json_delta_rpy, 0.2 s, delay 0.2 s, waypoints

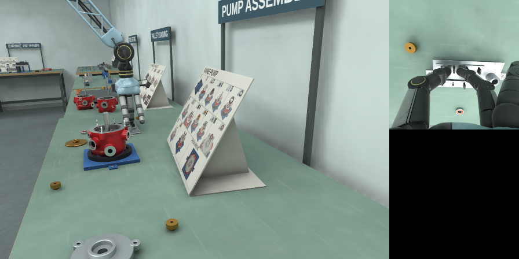R 696 163 38, 1 0 -100, -9 -100 0, 11, tips 0 -19 176, 30 123 158, 0 15 178, -30 125 157. Base. Camera 437 -1064 338, 40 87 -28, 90 -42 -2

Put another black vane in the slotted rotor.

{"arm": {"position": {"x": 0.2, "y": -0.5, "z": 0.8}, "rotation": {"roll": 0.0, "pitch": 0.0, "yaw": 0.5}, "grip": 0.00, "thumb": {"thumb_x": 0.0, "thumb_y": 8.4, "thumb_z": 0.0}, "index": {"index_x": 0.0, "index_y": 2.1, "index_z": -1.5}, "middle": {"middle_x": 0.0, "middle_y": -8.4, "middle_z": 0.1}, "ring": {"ring_x": 0.0, "ring_y": 0.3, "ring_z": -0.1}}, "base": {"forward": -0.6, "left": 0.0, "turn_left": 0.0}}
